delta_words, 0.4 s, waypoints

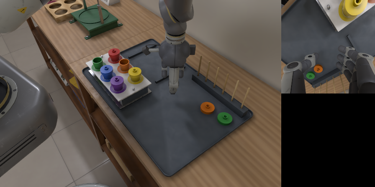R 81 587 610, 0 100 1, 8 -1 100, 57, tips 0 -41 176, 30 39 178, 0 39 178, -30 39 178. Camera 690, -4 73 68, 100 6 0

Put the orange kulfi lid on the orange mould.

R right 126 down 42 near 60 tipnear 1 ccw 19 open 1t500500500i500500500m500500500r500500500
